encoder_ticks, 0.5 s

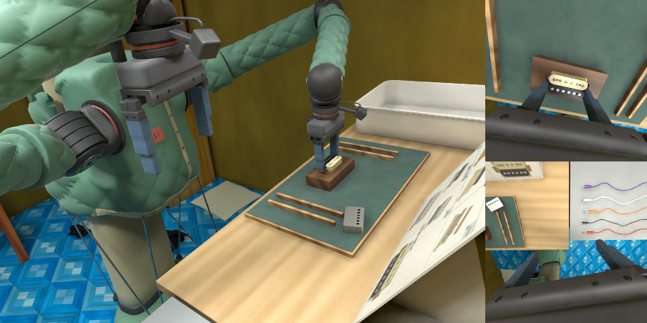R joints 130 70 -97 118 -63 110 -128, 560 -400 329, 0 0 -100, 0 -100 0, 110. L joints 112 41 -108 124 102 -78 67, 612 96 63, 0 0 -100, -21 -98 0, 66. Torso joints 467. Camera 866 -745 515, -47 76 -45, 88 46 -13
3532,2849,941,3390,1331,3302,587,110,3325,2515,818,3457,3207,1156,2810,66,467

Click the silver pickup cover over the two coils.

3532,2849,941,3390,1331,3302,587,110,3334,2516,828,3454,3221,1146,2806,73,467
